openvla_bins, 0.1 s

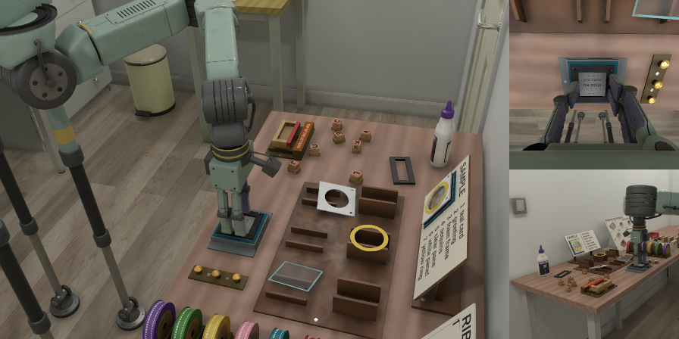R -29 86 974, 7 79 61, -31 60 -74, 49. Base. Camera 1391, -7 -79 -61

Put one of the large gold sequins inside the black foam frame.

127 135 117 128 128 128 48 128 128 128
